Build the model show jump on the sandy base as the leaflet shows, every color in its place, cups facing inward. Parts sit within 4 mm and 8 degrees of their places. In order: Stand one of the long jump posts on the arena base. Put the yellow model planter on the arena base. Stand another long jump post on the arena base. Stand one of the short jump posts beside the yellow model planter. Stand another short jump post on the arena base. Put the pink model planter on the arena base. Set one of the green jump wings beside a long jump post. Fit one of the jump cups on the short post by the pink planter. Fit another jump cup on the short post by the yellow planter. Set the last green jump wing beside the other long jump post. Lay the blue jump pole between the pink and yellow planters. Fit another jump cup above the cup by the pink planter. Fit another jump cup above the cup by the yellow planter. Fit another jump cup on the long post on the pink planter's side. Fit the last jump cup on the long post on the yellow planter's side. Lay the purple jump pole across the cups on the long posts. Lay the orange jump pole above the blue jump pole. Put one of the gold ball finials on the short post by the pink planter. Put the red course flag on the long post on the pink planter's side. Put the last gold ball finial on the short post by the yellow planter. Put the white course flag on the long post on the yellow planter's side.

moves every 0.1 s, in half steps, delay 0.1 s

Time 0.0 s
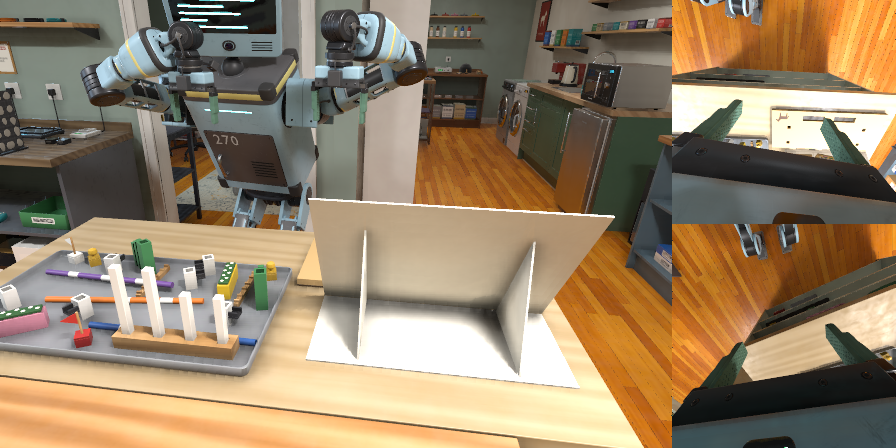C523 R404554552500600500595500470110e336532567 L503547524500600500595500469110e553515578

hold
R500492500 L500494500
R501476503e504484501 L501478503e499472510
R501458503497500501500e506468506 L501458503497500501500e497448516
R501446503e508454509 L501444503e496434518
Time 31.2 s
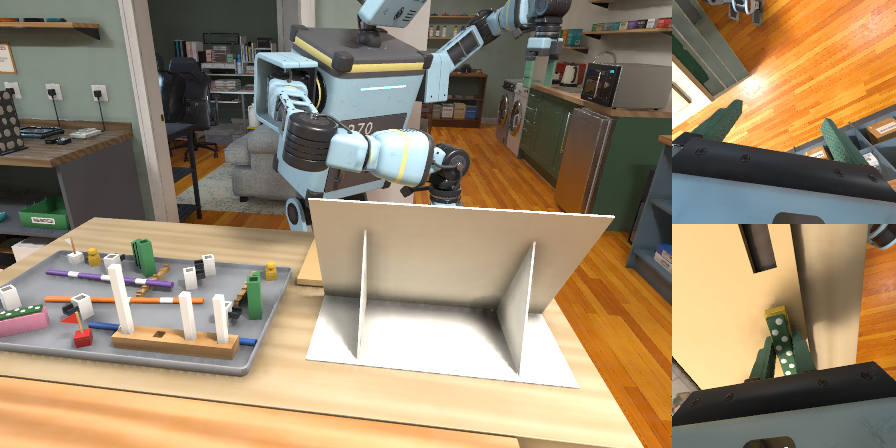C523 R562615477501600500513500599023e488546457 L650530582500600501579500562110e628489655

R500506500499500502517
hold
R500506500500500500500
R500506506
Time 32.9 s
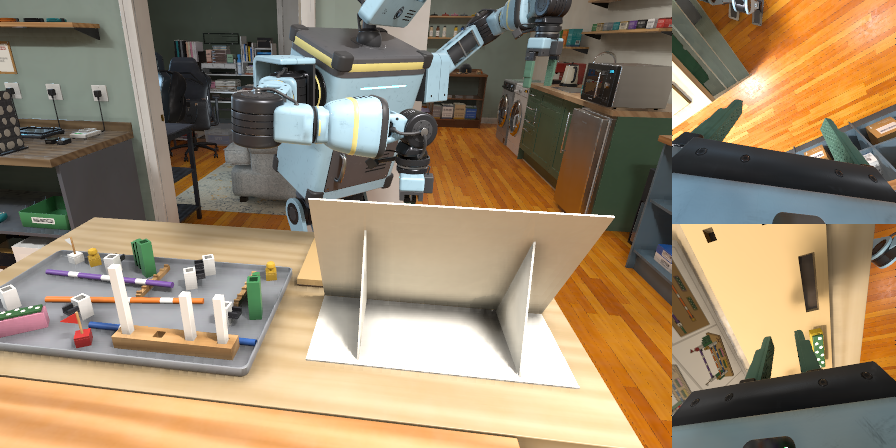C523 R538594464501600500513500599030e464535454 L650530582500600500579500562110e628489655

R388454439e388482525
R386454438e396486532
R385456440e402488539
R385456440500502500500
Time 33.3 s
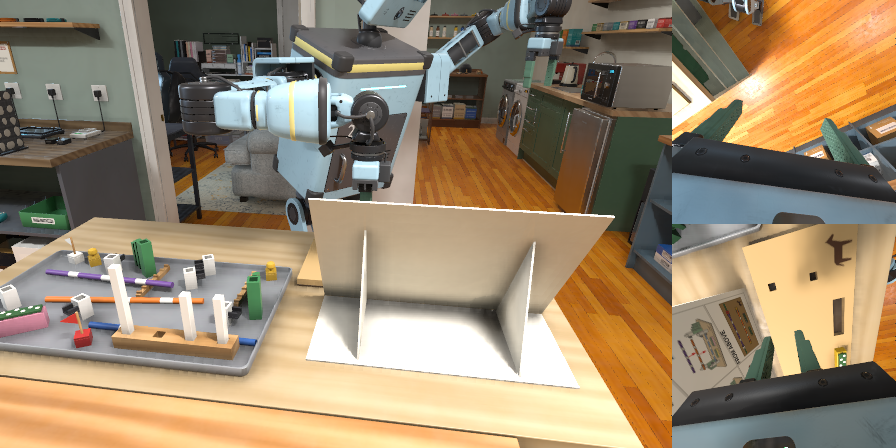C523 R517586452501600500513500599030e439531459 L650530582500600500579500562110e628490655

R387454441
R387458441
R386462438
R384472438
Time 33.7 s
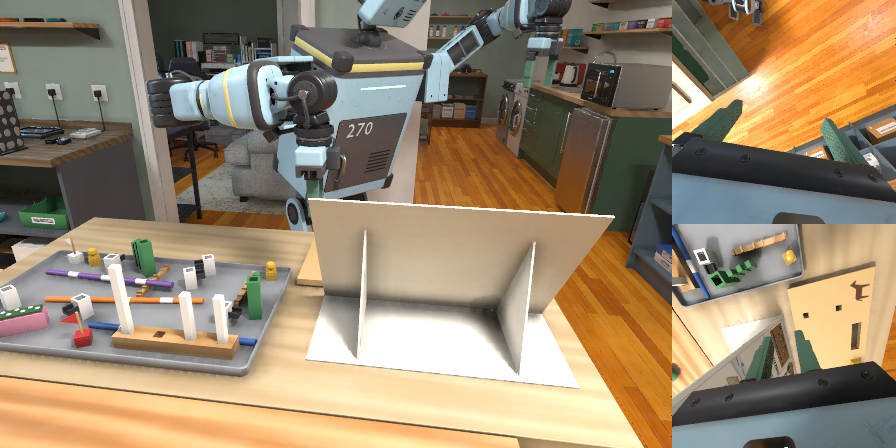C523 R492576439501600500513500599030e421530469 L650530582500600500579500562110e628489655

R379484438501502503500
R379496438
R380504436
R380506436
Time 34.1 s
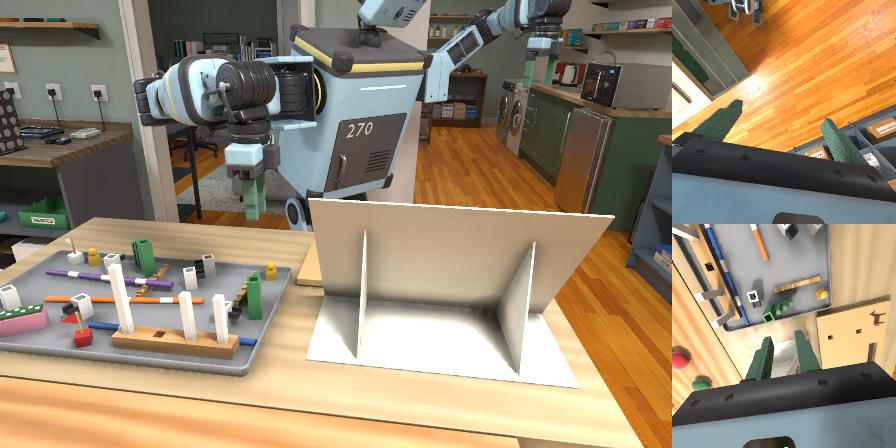C523 R464572424501600501514499599030e411531477 L650530582500600500579500562110e628489655

R380506436
R380506436
R380506436497502501500
R382506437
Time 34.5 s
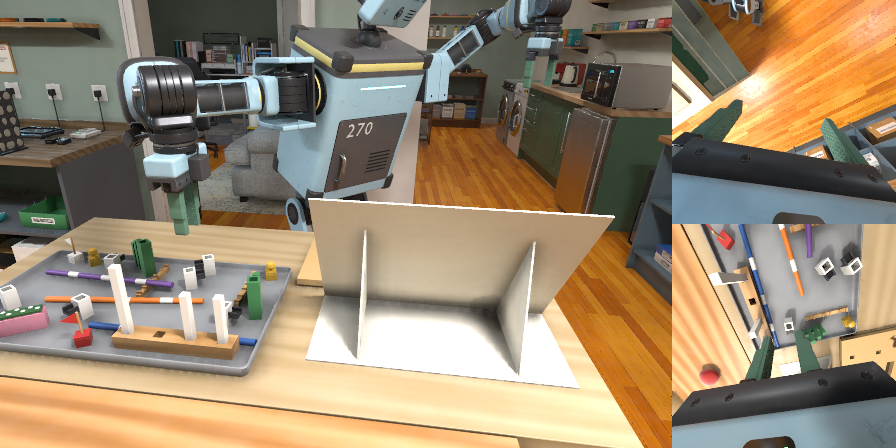C523 R438573410501600501514499599030e408531480 L650530582500600500579500562110e628489655

R397508444
R415514452
R446526467
R476534483
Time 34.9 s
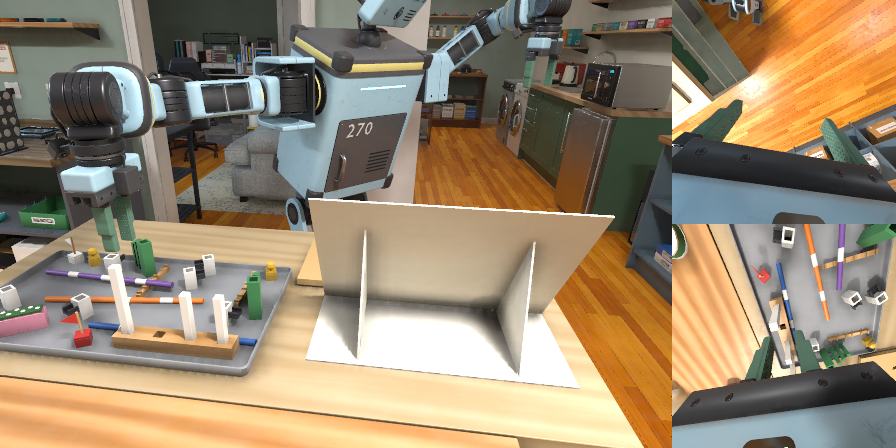C523 R419575399501600500515499599030e413531475 L650530582500600501579500562110e628489655

R494526494
R499514497
hold
R503502499500500500500
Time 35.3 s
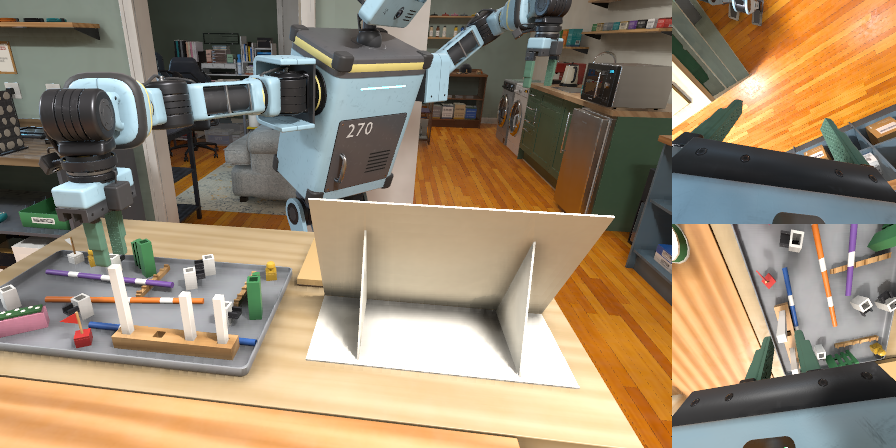C523 R415580397501600500515500599030e414532474 L650530582500600501579500562110e628489655

hold
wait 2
R501510496499498502500
R503524492501496503500
R502542494
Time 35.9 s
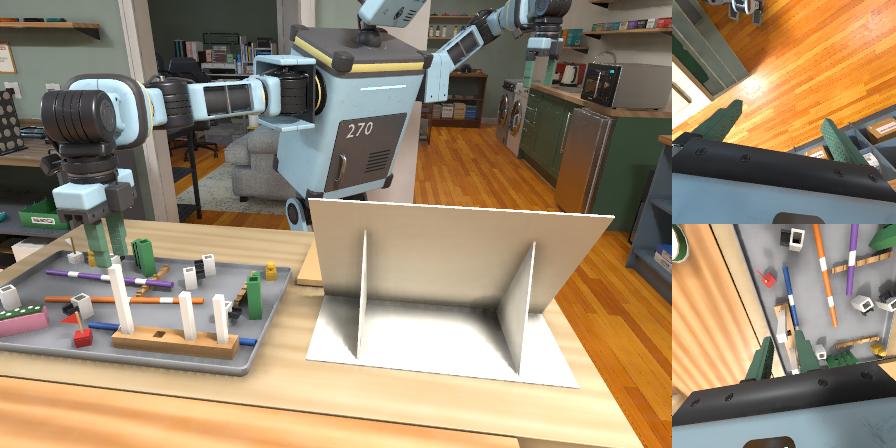C523 R416580397501600500515500599030e414532474 L650530582500600501579500562110e628489655

R501552498
R500548500
R500534500
R500520500
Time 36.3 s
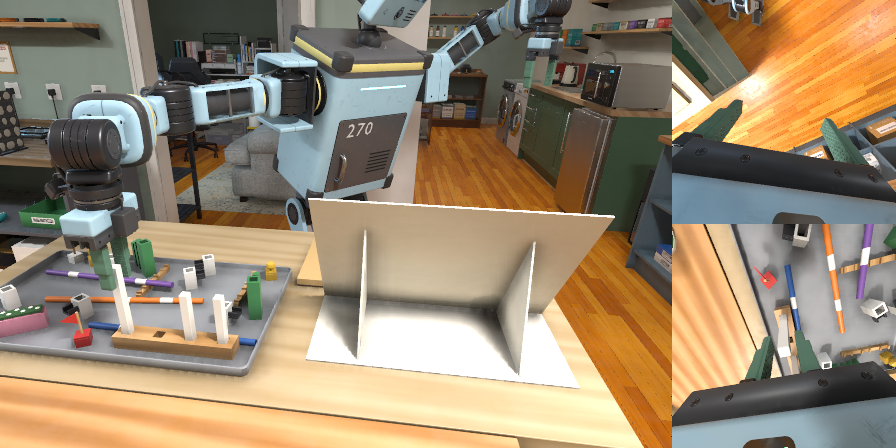C523 R416591396500600501513499599030e416534473 L650530582500600501579500562110e628489655

R500510500
hold
hold
R500500500500500500470
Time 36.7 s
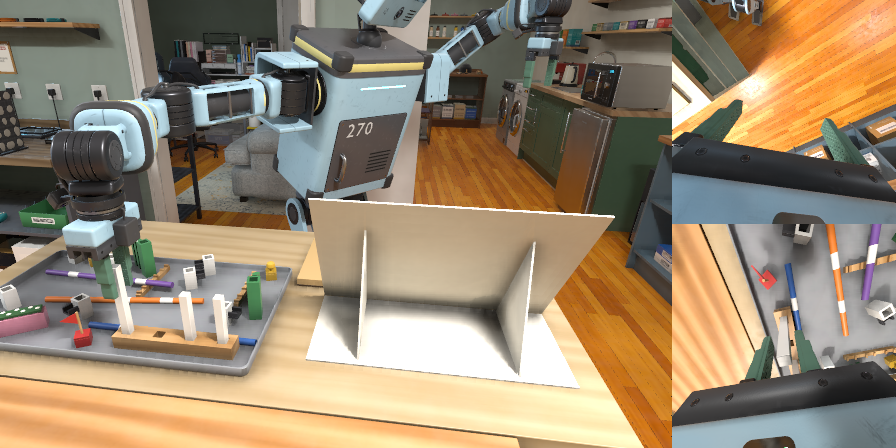C523 R416593396500600501513500599030e416535473 L650530582500600501579500562110e628489655

hold
hold
hold
hold
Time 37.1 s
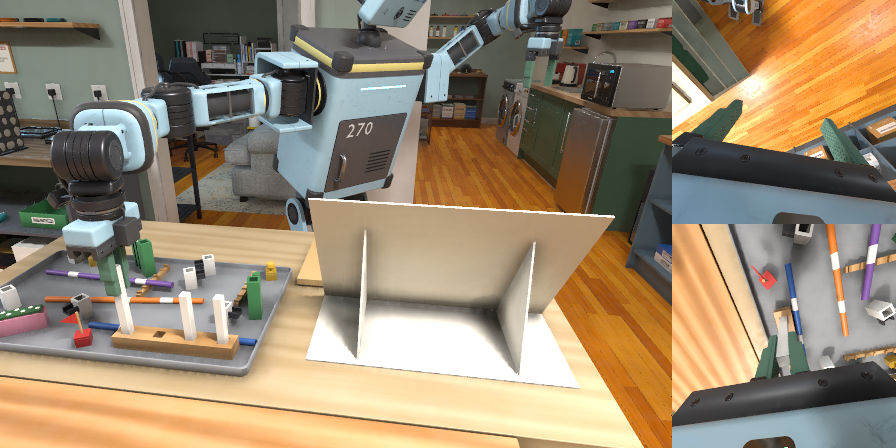C523 R416593396500600500513500599013e416535473 L650530582500600501579500562110e628489655

hold
R500482500
R500464500
R505450504
R517446512
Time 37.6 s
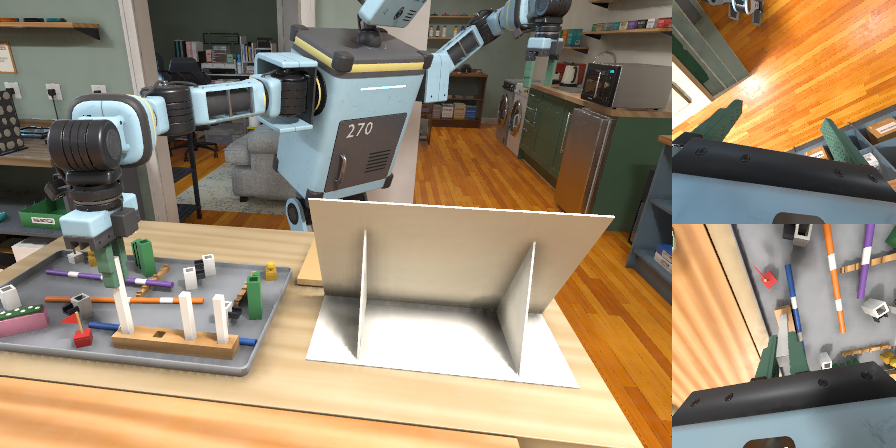C523 R416588396500600500513500599013e415534473 L650530582500600501579500562110e628489655

R542448525
R568452542
R589454555
R602456562
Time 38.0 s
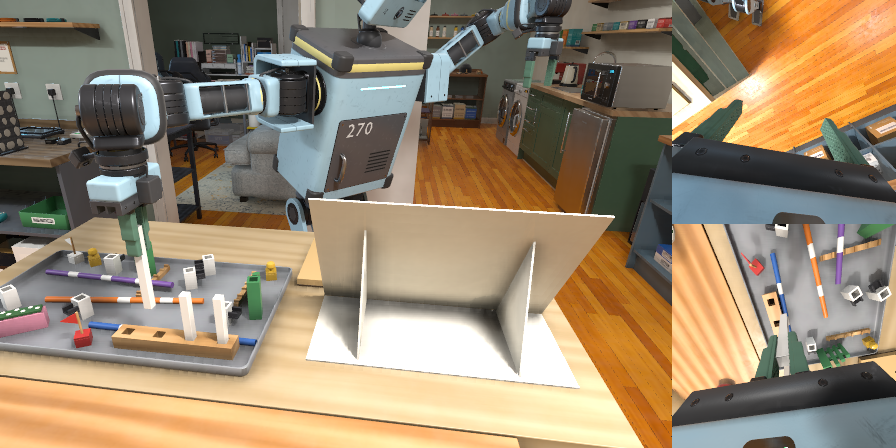C523 R427577403499600500513500599013e411532477 L650530582500600501579500562110e628489655

R607458566
R608460566
R610464567
R612470568
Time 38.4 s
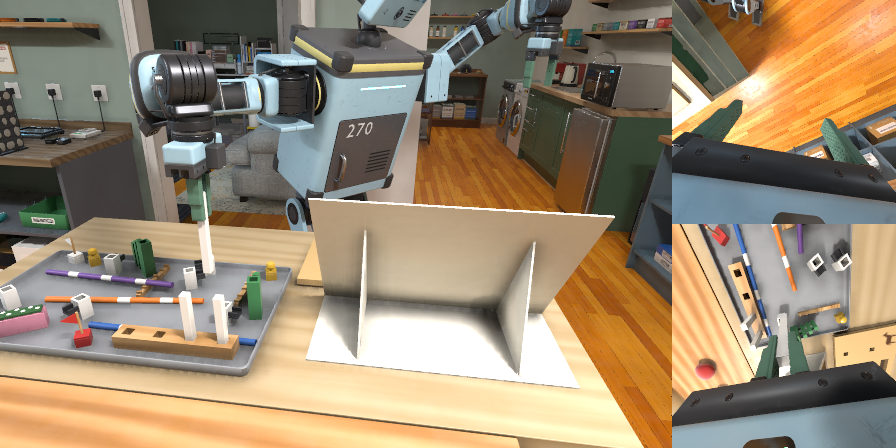C523 R449568417499600500513500599013e408531480 L650530582500600501579500562110e628489655

R614484568
R612500568
R612520568e529498470
R610536567
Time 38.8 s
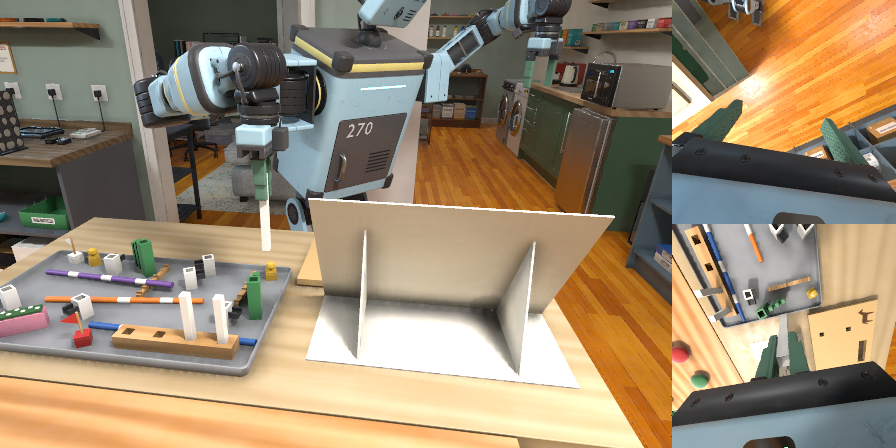C523 R473566432499600500513500599013e412531477 L650530582500600501579500562110e628489655

R609546564
R603556562
R591554554
R572550543
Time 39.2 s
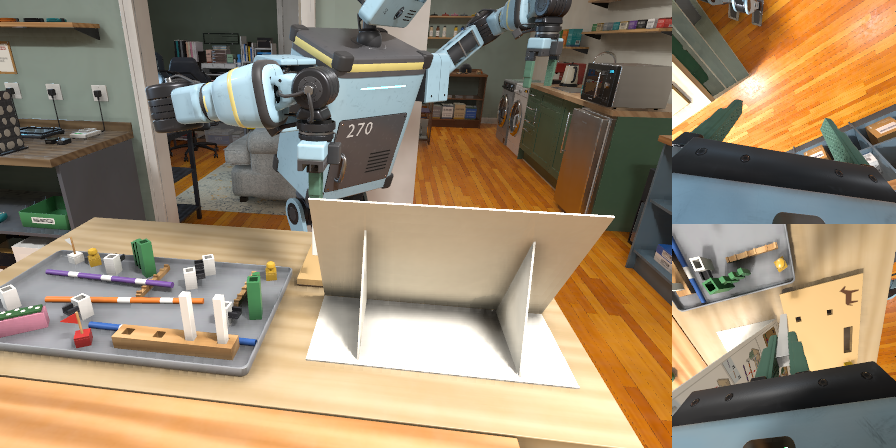C523 R492575444499600500513500599013e421532469 L650530582500600501579500562110e628489655

R544546527
R517542512
R505528504
R502514501
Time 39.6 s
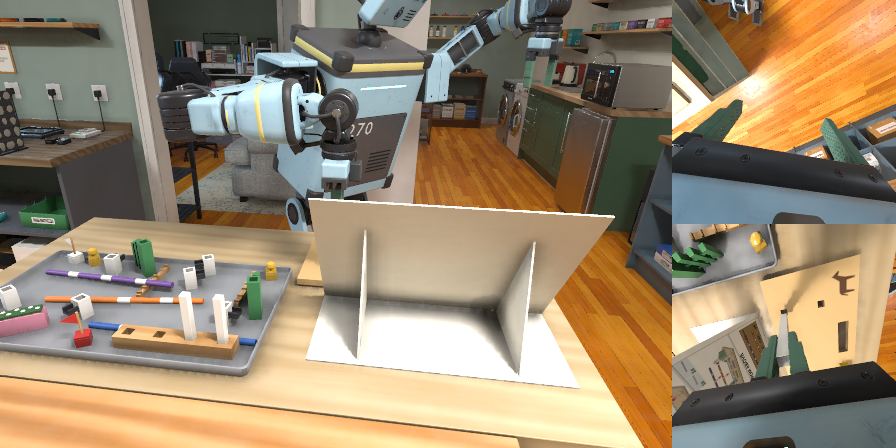C523 R502586451499600501513499599013e427535465 L650530582500600501579500562110e628489655

hold
hold
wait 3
R496504501500498500500
R493508502
